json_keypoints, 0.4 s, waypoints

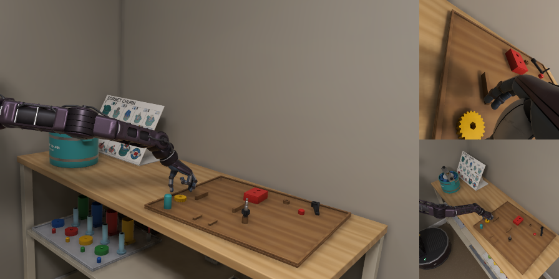R 623 -450 52, 0 0 -100, 93 -38 0, 54, tips 12 6 104, 20 73 105, 5 73 105, -8 34 55, -18 33 50. Base. Camera -224 -1504 547, 66 72 -22, 75 -66 7
{"arm": {"points": [623.1, -450.3, 171.7, 588.4, -435.9, 51.8, 657.0, -463.8, 51.5], "thumb": [12.4, 6.0, 104.1], "index": [20.4, 72.8, 105.3], "middle": [5.1, 72.5, 105.1], "ring": [-8.3, 33.7, 55.4], "little": [-17.9, 33.1, 50.2]}, "base": [0.0, 0.0, 0.000]}

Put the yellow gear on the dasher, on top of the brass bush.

{"arm": {"points": [623.1, -448.9, 141.0, 588.9, -434.9, 21.0, 657.6, -462.8, 21.0], "index": [20.3, 72.9, 105.3], "middle": [5.0, 72.7, 105.1], "ring": [-8.3, 33.7, 55.9], "little": [-17.6, 33.1, 50.2]}, "base": [0.0, 0.1, 0.000]}
